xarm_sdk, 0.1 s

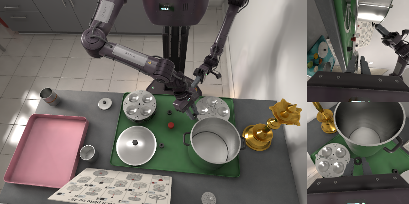R 502 113 158, 34 45 -83, 80 -60 0, 22. L 275 119 51, 87 -49 0, 0 0 100, 14. Base. Camera 896 27 996, -47 -11 -88, -10 99 -7
right.set_servo_cartesian([501.9, 112.7, 157.9, 179.9, -34.1, 53.3])
right.set_gripper_position(172)
left.set_servo_cartesian([275.0, 118.6, 51.4, 89.8, -0.1, 60.6])
left.set_gripper_position(109)
base.move(0.0, 0.0, 0.0)

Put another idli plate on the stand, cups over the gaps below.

right.set_servo_cartesian([471.1, 150.4, 168.7, 179.9, -34.0, 57.4])
right.set_gripper_position(90)
left.set_servo_cartesian([272.2, 66.9, 55.4, 89.8, 0.0, 59.1])
left.set_gripper_position(71)
base.move(0.1, 0.1, 0.0)
